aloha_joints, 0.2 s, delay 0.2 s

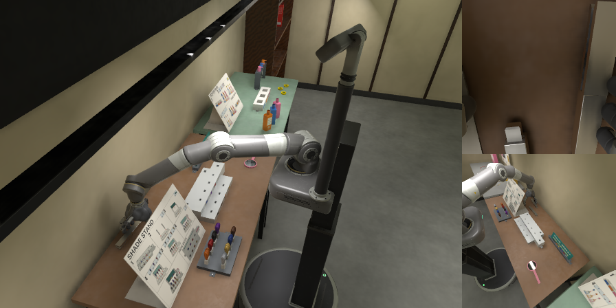R joints -41 75 -12 47 -6 68 12, 664 440 888, 2 1 -100, 100 2 2, 130, tips 0 -77 176, 30 76 178, 0 76 178, -30 76 178. Torso joints 884. Base. Camera -116 1269 2100, 31 -75 -58, -92 -40 3
[-0.713, 1.310, -0.201, 0.812, -0.107, 1.188, 0.204, 0.86, 0.000, -0.077, 0.176, 0.030, 0.076, 0.178, 0.000, 0.076, 0.178, -0.030, 0.076, 0.178, 0.884, 0.000, 0.000, 0.000]

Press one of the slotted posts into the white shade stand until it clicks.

[-0.734, 1.255, -0.193, 0.929, -0.088, 1.122, 0.228, 0.85, 0.000, -0.078, 0.176, 0.030, 0.074, 0.178, 0.000, 0.076, 0.178, -0.030, 0.075, 0.179, 0.883, 0.000, 0.000, 0.000]
